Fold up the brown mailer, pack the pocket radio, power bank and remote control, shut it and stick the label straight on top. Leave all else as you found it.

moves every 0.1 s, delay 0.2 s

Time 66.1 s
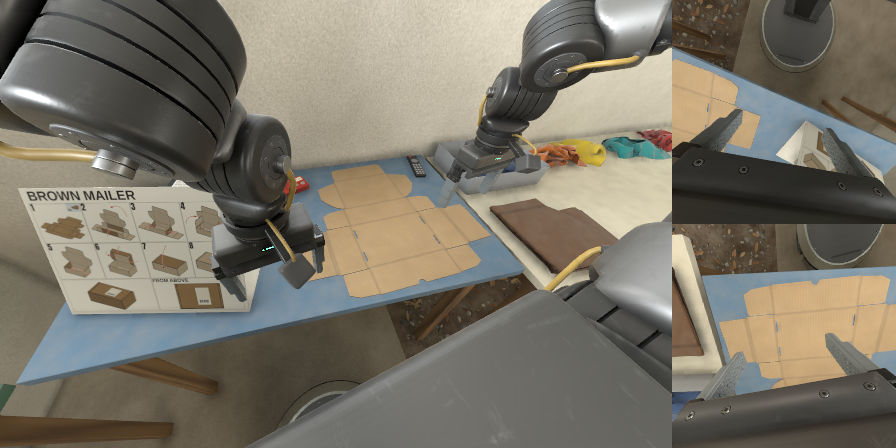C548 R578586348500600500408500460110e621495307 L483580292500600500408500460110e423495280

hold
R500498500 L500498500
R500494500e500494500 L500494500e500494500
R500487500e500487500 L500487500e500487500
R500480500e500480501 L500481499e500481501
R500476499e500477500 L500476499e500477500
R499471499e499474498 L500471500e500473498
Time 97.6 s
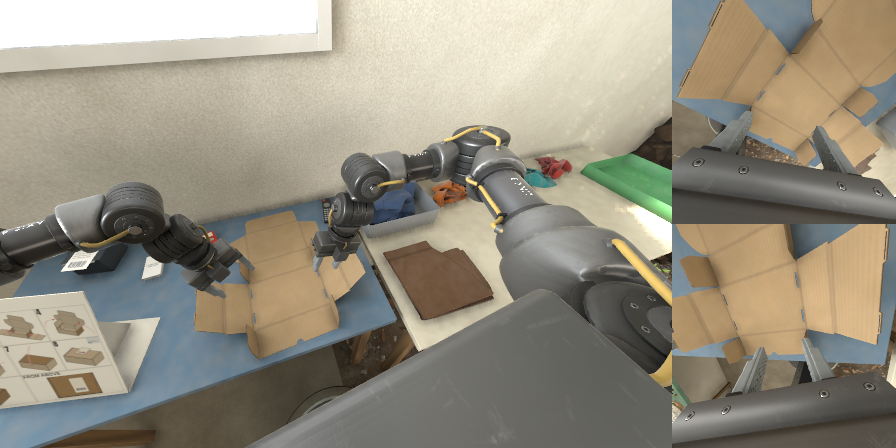C548 R499638330470595493589530534049e576562353 L438637321519598510557481580084e380556278

R508520479506501499500 L495515496495461505503e513495511
R505523482507502500500 L496518497497461505500e514501511
R502523484507502501500 L496518499498461505500e513500510
R501524486507502501500e478519497 L498520498499461504500e515507509
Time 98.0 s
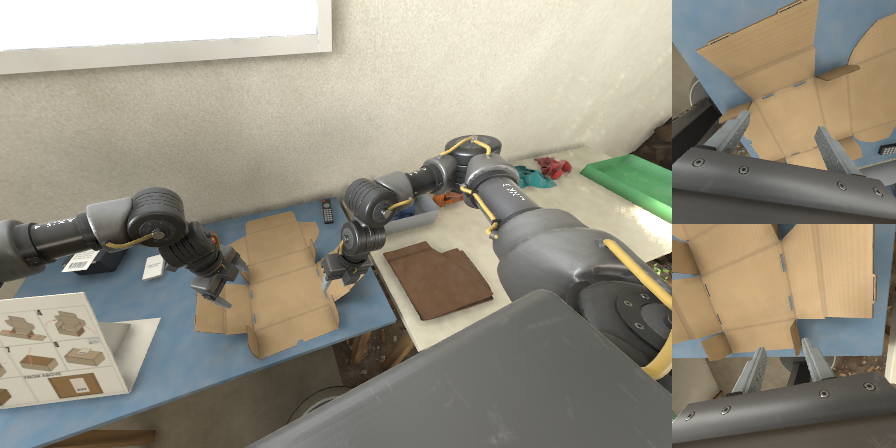C548 R503645321472596500590526535049e572568353 L436643320507599508509491599090e385555283

R500523486507502501500e475516498 L497519498499463504500e516502512
R500514491e483508498 L498511499500476503500e512498508
R500506496502500500500 L499505499500490501503
L500500500500498500500
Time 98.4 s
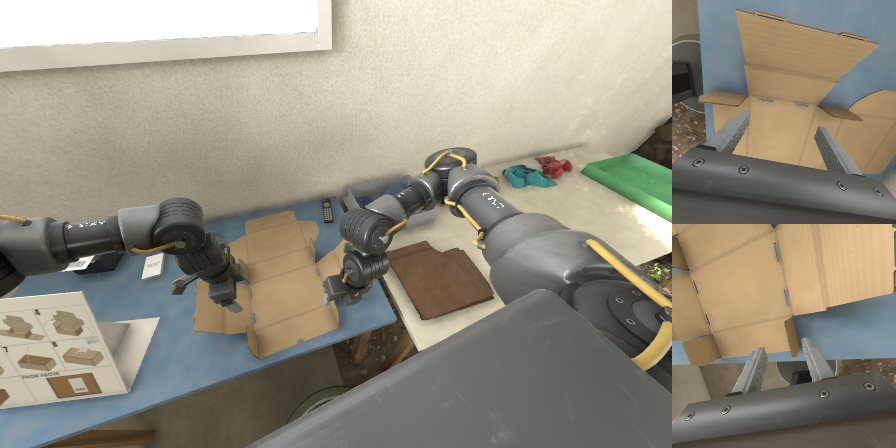C548 R504653316471595509591525534049e566573352 L435649319498600508465492593090e389556285

hold
hold
hold
hold
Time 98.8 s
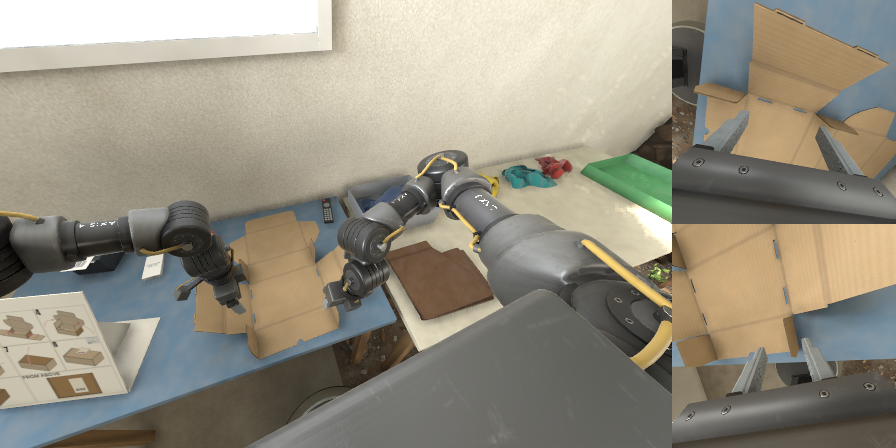C548 R504655315471595511591524535049e564574352 L435650319496600507456492589093e390556287

R501510497506502502500e486506499
R501519494511504504494e470513496
R501525494514504505500e464521494
R501525498513503505485e471523491 L500500499
R504524500508502503500e502526493 L501500497
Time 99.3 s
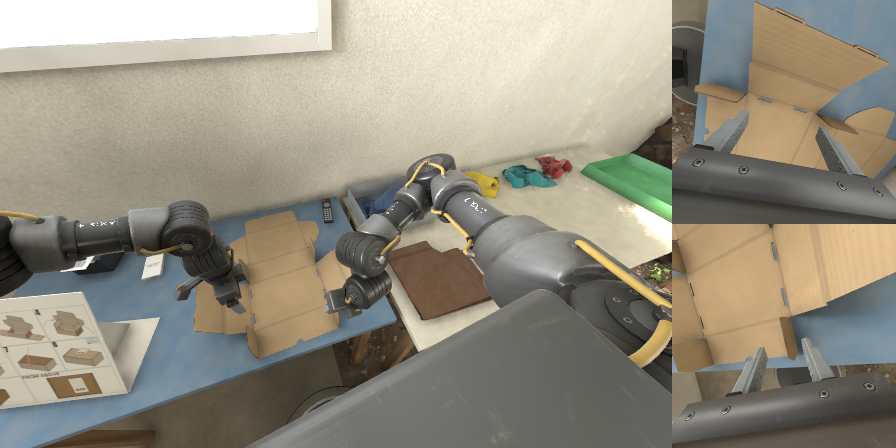C548 R504661313467592523591524534047e555579350 L435650319496600507456492590093e390555286

R507521502 L502500496
R508512503 L502499497
hold
hold
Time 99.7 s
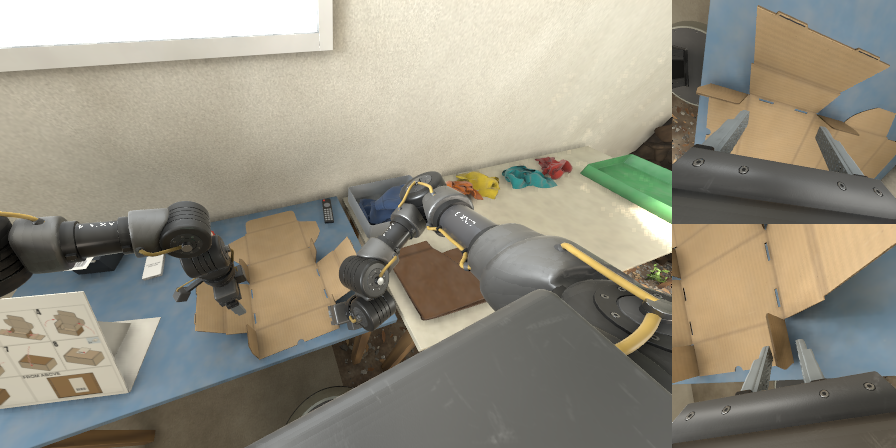C548 R506669314466589530591524534034e558586348 L436650318497600507456492589093e391556286

R498500499500500500483
hold
hold
L501500500
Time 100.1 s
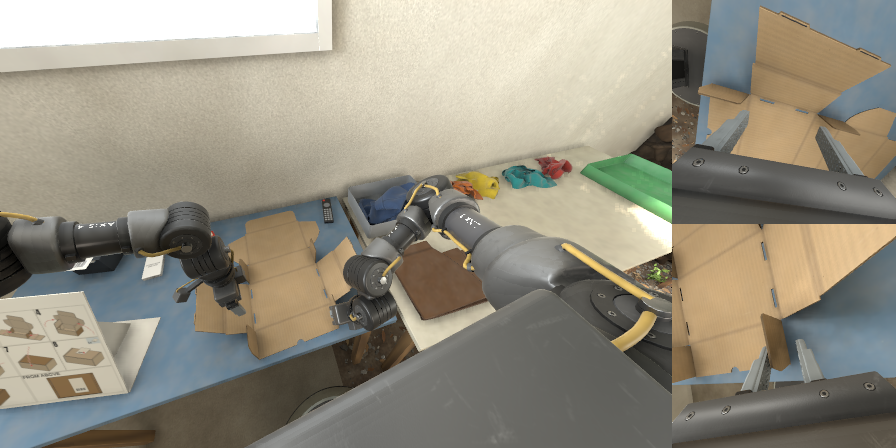C548 R506669314466589530591524534034e562588347 L436650318497600507456492589093e391556287

hold
hold
hold
hold
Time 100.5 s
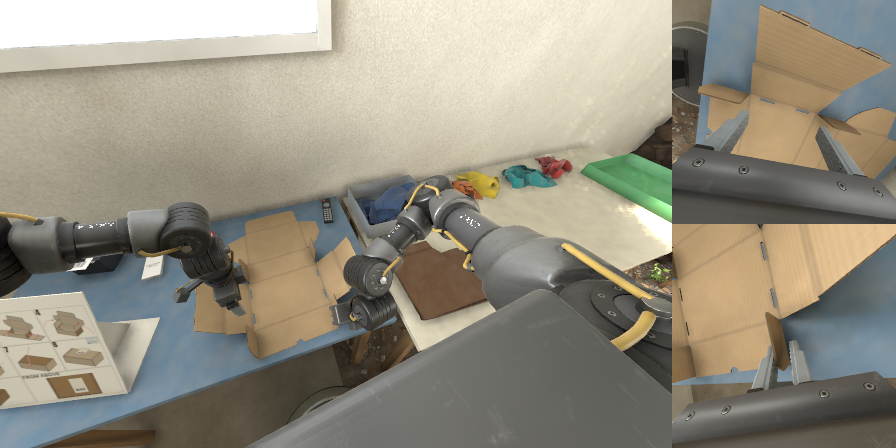C548 R506669314465589530591524534017e562588347 L435650318496600507456492590093e390556286

R500499500500500500483
hold
R500500500
hold
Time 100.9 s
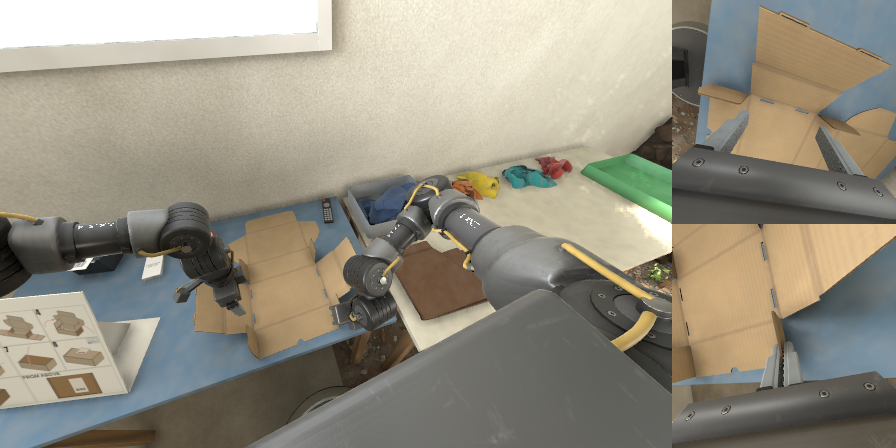C548 R506669314465589530591524534003e562588347 L435650318496600507456492590093e390556286

R500500501499500500500
R499497503493500497500
R498494506486500495500
R497493509481500493500
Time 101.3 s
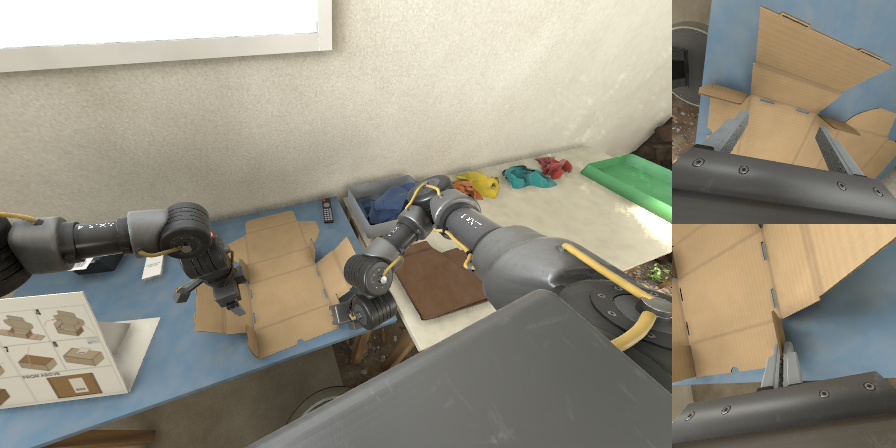C548 R506669315466590527591524534002e564587348 L435650318497600507456492590093e390556286

R497493510480501493500 L500500500
R497494510480501492500
R496495510480501492500
R496496510480500492500
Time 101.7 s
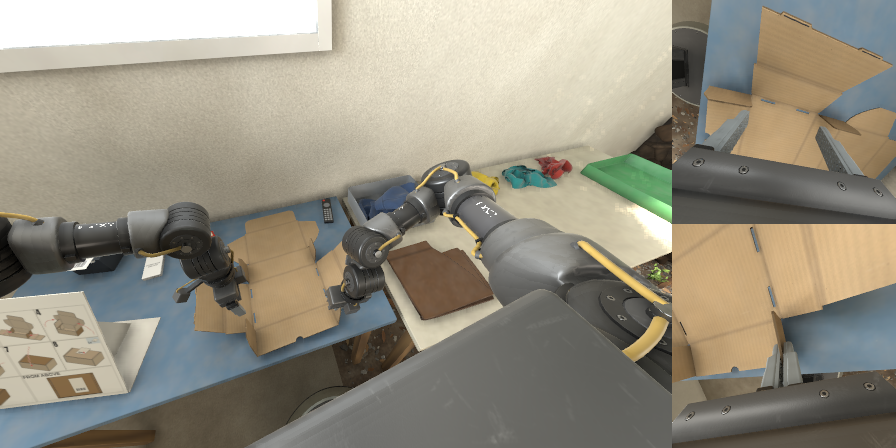C548 R505666318475597503593523528002e569578351 L436650318496600507456492590093e390556286

R496496510479500492500
R496498510479501492500
R496499511480501492500
R496500511480501492500
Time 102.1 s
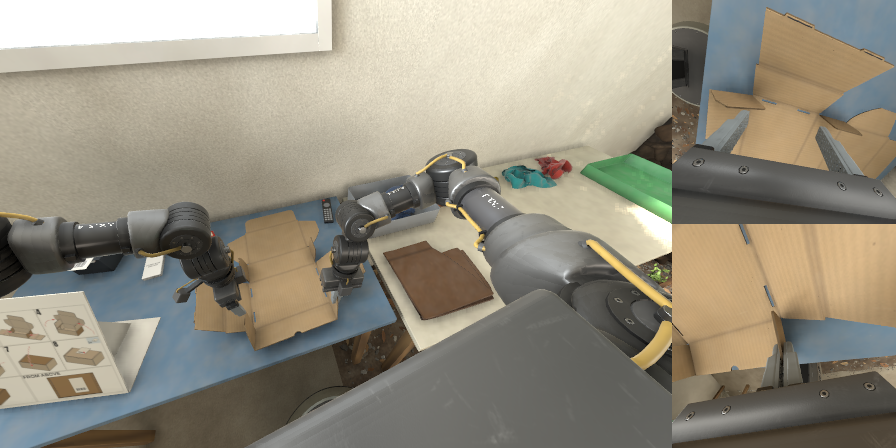C548 R503664322484597480595520523002e568574352 L436650318496600507456492590093e390556287

R496501511480500492500e475498500
R497503511481500492500
R496504511481500492500
R496506510481501492500
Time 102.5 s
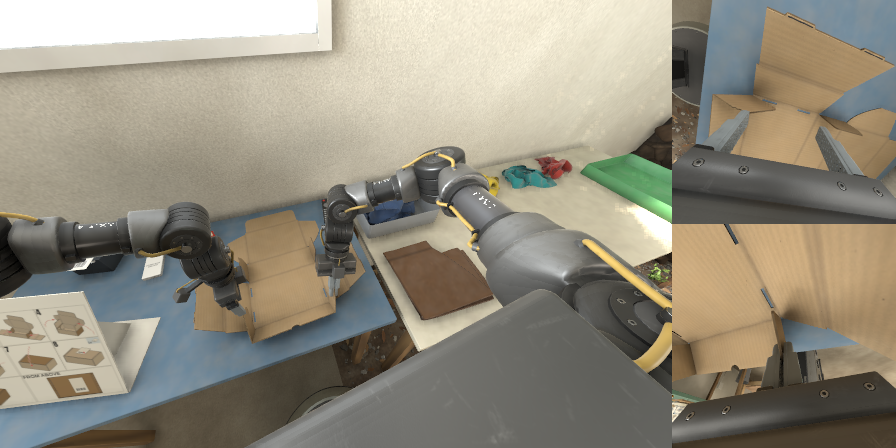C548 R502663326495587451597516517002e558572352 L436650318496600507456492590093e390556286

R496506509483501492500
R497505506490501495500
R498505502497500497500
hold
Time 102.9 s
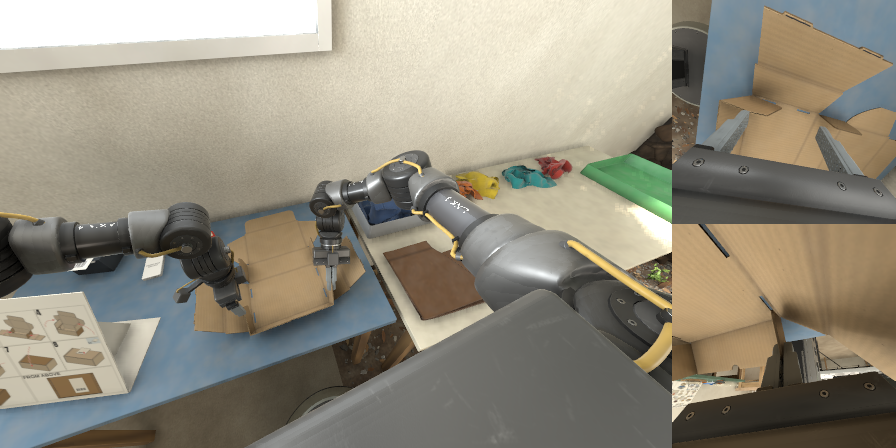C548 R500664330501573432598511514002e545574350 L436651318496600507456492590093e390556286

hold
hold
L499505502502500501500
L499510503505501502505
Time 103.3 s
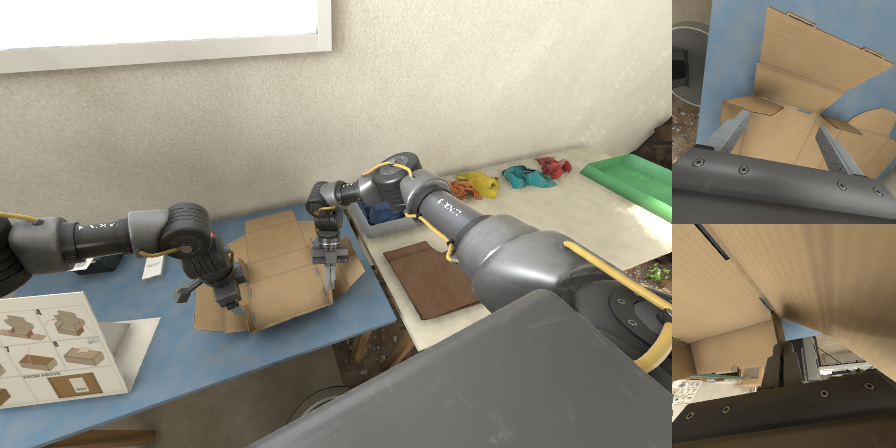C548 R500664331502573431599510514002e540575349 L435650318496600507456492589093e390556287

L500513503507501503500
R501504499501500500513 L500512503507501503506
L500508502
hold
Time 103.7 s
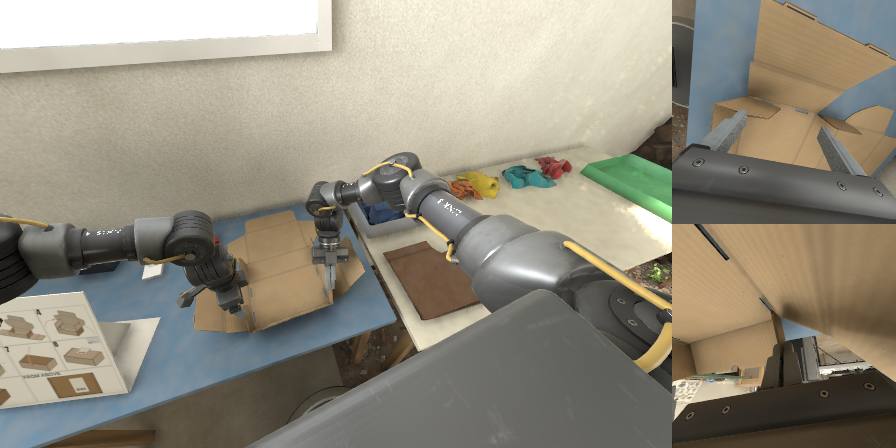C548 R500664330502573431598510514002e540575349 L435655319493599515458483589103e391559287

L499504501501500501500
R499501500500500499515
hold
hold
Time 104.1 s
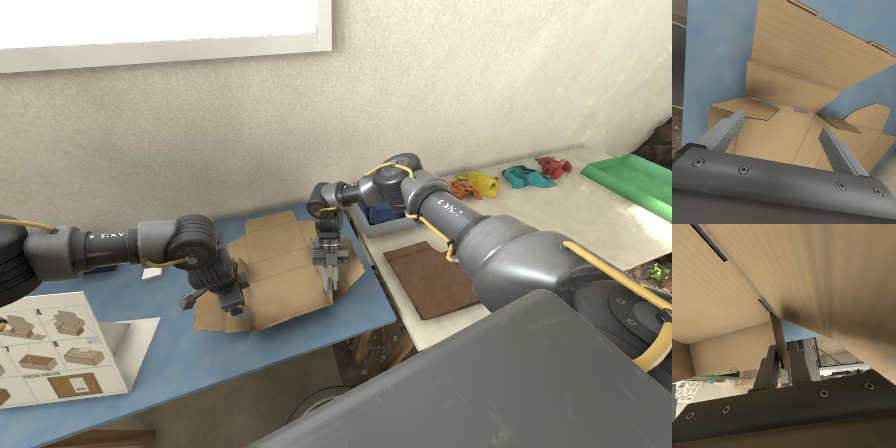C548 R500664330502573432599510514022e541575349 L436655319493598516458482589103e391559287

R500500501
R501498501501499501505
R500489504506494506500 L498504505503499501500
R499479507511489512506 L496505509505499503496
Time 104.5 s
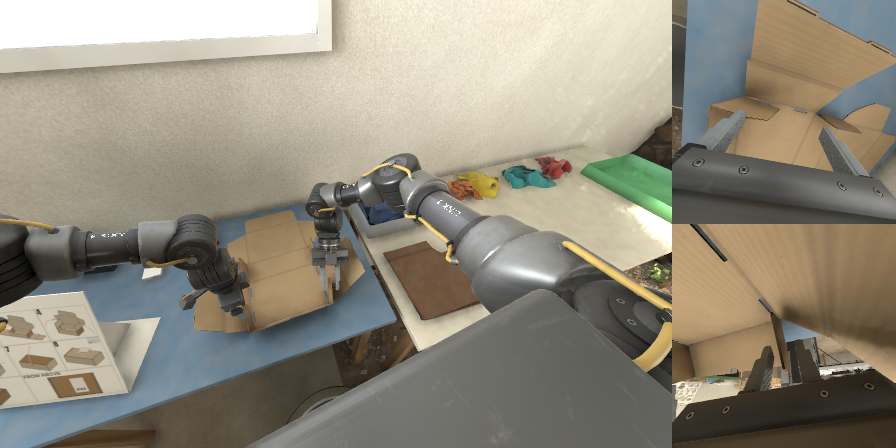C548 R500665330503573432599510514035e540575349 L436655319493598516458482589103e391559287

R496473513515487515500 L496506511507498504500
R495474520517489514500 L496508512509497505490
R489478533519495510500 L496509512511496505500
R483483545520501507505 L496511511512497505487
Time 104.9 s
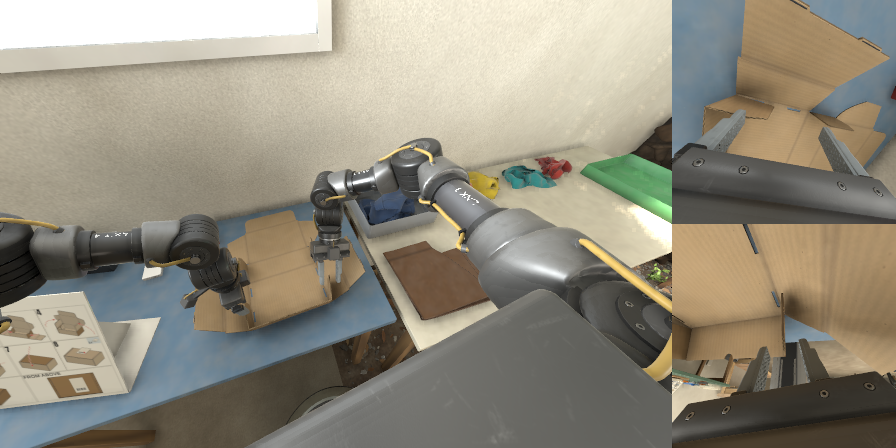C548 R499655335498585447592522532041e551565353 L434655323489597522457475587102e392560288

R479489552520504506500 L497511507509498504500
R478495553519505505500
R477502551517504505500
R475508549515503505504
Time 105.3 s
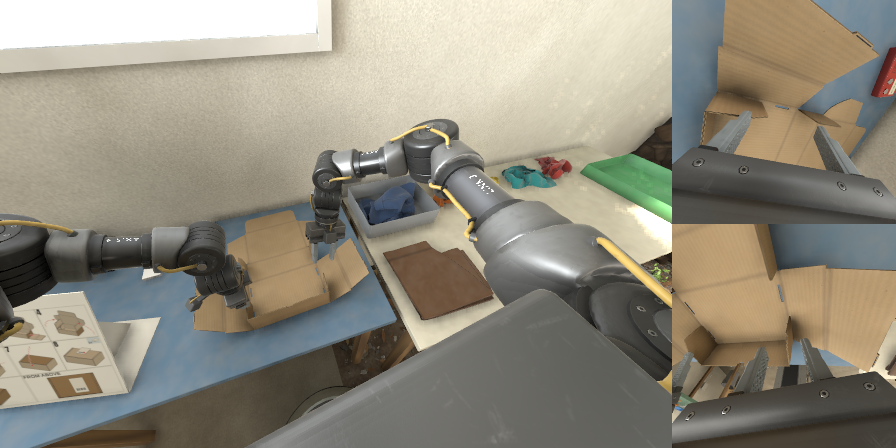C548 R493650351490594468591522535046e553559354 L434656326484594531456465583088e394561288

R475513548513503505500
R476513545511503504500
R484509530508502503500
R493504512
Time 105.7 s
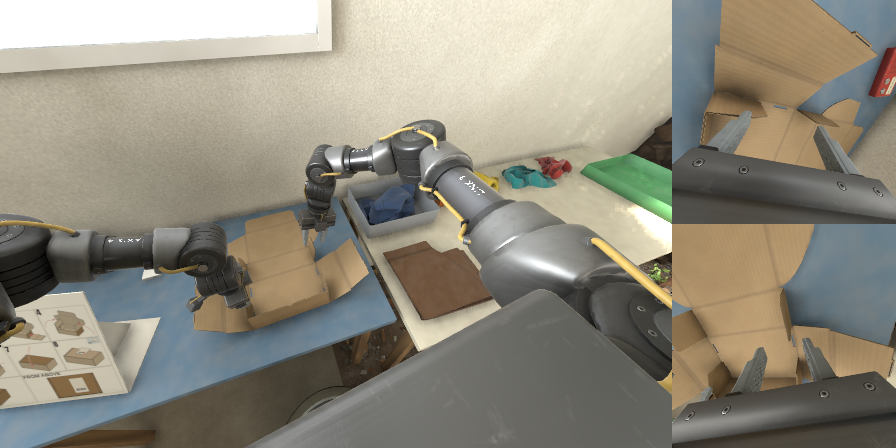C548 R482654372482598489591521535050e544560352 L433656326483593532456464582088e394561289

hold
hold
hold
R499501500
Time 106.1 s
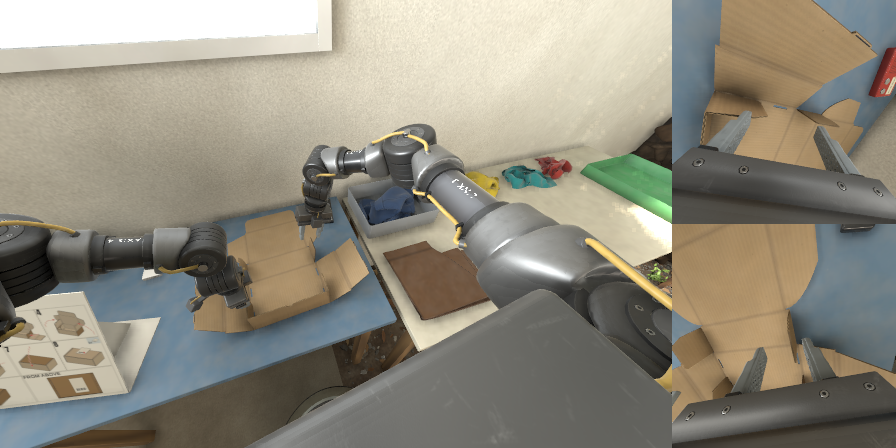C548 R481655375480598493591521535050e543561352 L433656326483593532456464582088e394562289

R499504500499500499495
R499517500498500499500
R500530501496500499486 L499507498
R503535502496499499500
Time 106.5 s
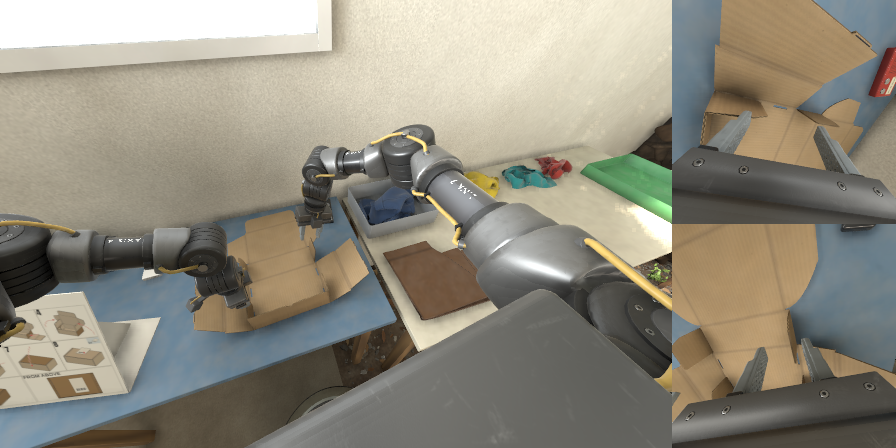C548 R480656375481598492591521535045e542561352 L433656326483593532456464582088e394562289

R505530503
R505519502499500499500 L499507499
hold
R500501500
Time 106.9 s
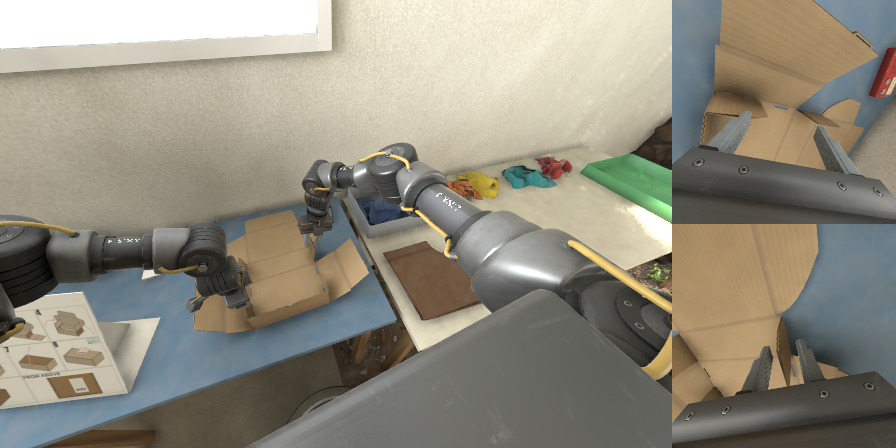C548 R482669376482598488591521535034e536571349 L433656326483593532456464582088e394562288

R500500500500500500483
hold
hold
hold
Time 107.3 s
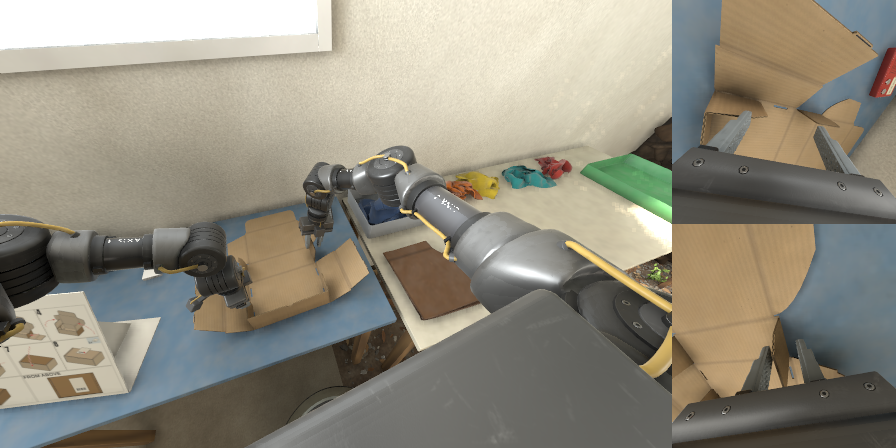C548 R482669376483598488591521535026e536571349 L433656326483593532456464582088e394562289

R499500501500500500483
hold
hold
hold
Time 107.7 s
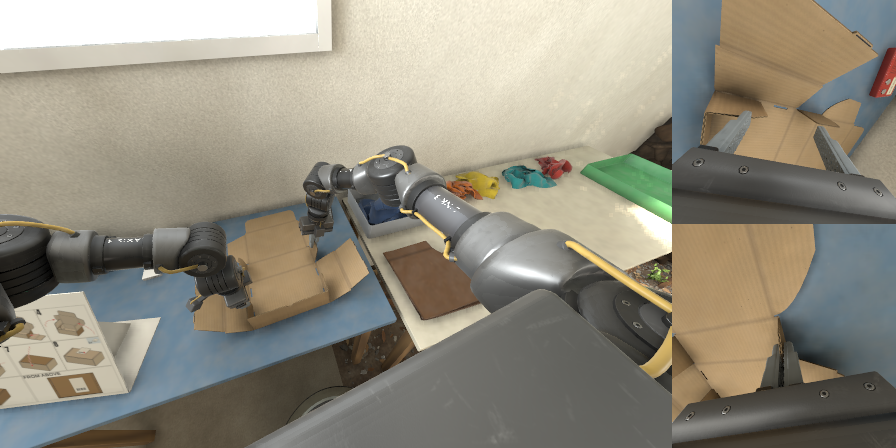C548 R482669376482598488591521535002e536571349 L433656326483593532456464582088e394562289

R500501500501500500500
R501499498507500502500e521493507
R502496495514500505500
R503494492518500507500
R504494491518499507500
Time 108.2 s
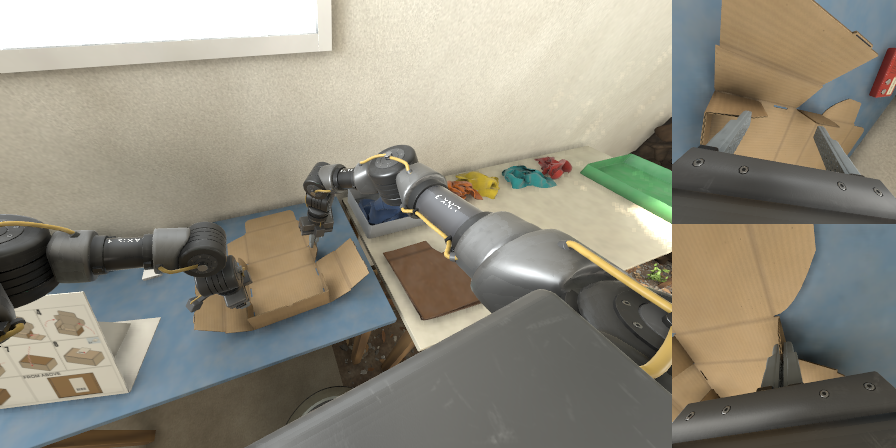C548 R482668376482598490591520535002e538570350 L433656326484593532456464582088e394562289

R503495491518499507500
R503496491518499507500
R503496490518499508500
R503497490518499508500
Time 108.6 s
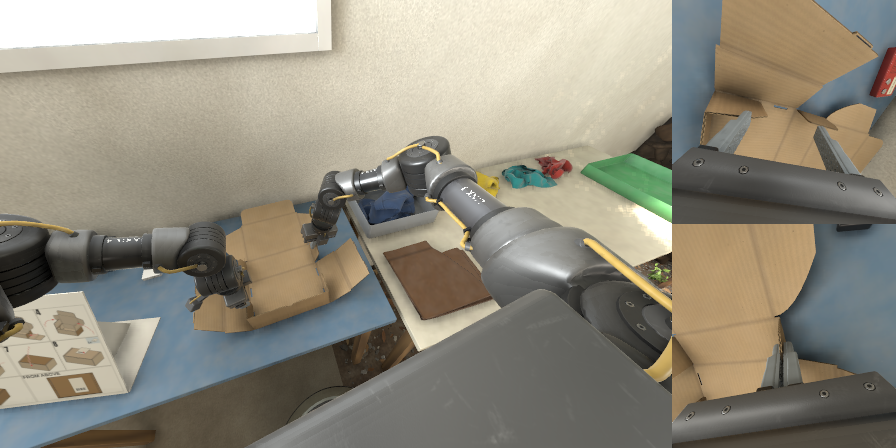C548 R483666373473595515590519540002e554568353 L433656326484593532456464582088e394561288

R503498489518499507500
R502499489518498507500 L499507499
R502500489518498507500
R502500489518498507500e513517495
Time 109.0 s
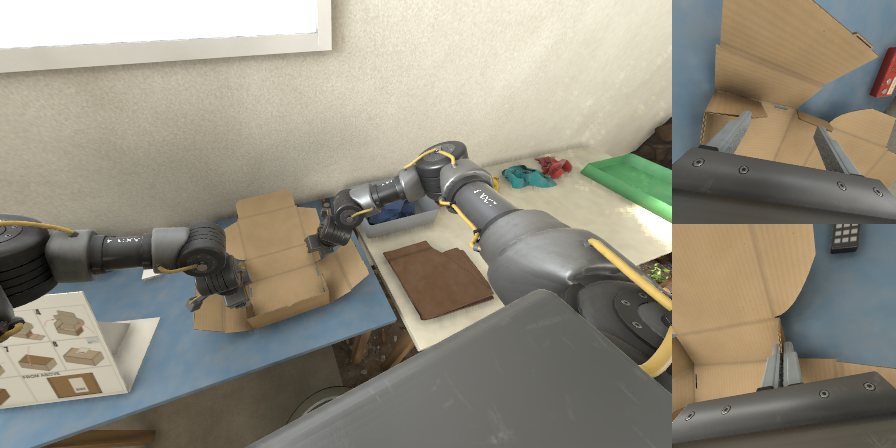C548 R485664368463583541588517545002e565572352 L433656326484593532456464582088e394561288

R502501489517498506500e510519494
R501502490515498506500e505520494
R501503490514498505500e495520494
R501504491513499504500e483519495
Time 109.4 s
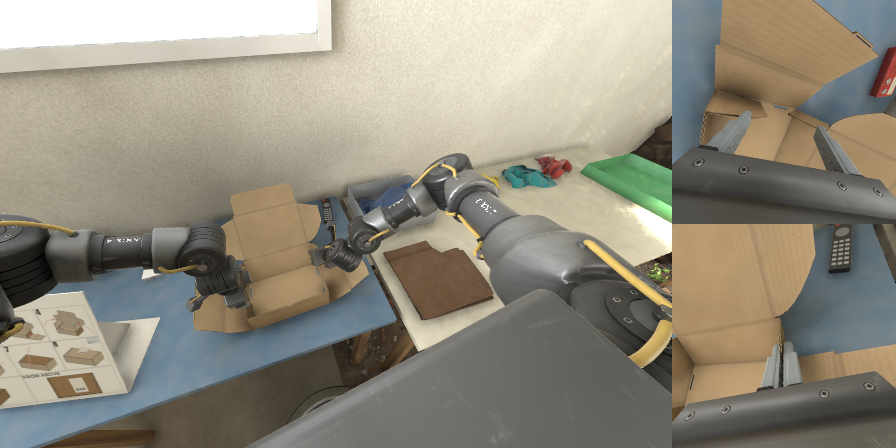C548 R486663365456567560586514549002e569580350 L433656326484593532456464583088e394562289

R501504491512499504500e472520494
R501504494509498503500e477516495
hold
hold
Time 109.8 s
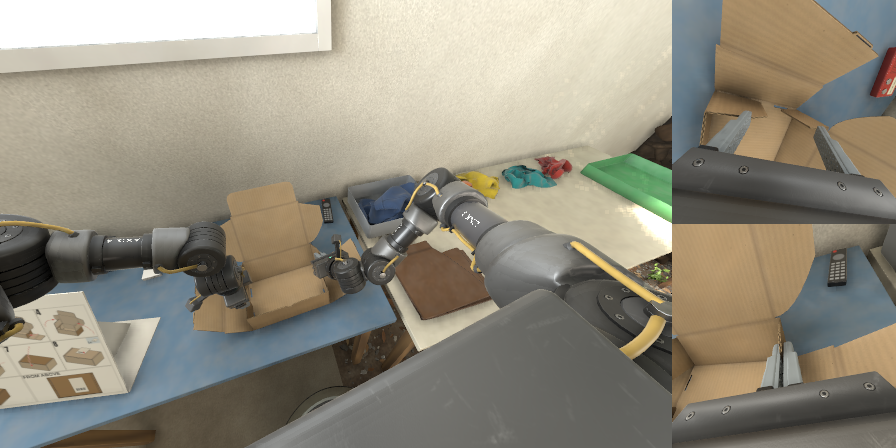C548 R487663362452554570586511550002e563585349 L433656326484593532456464583088e394561289

R499503500500499499500
hold
hold
L499509500497500499500
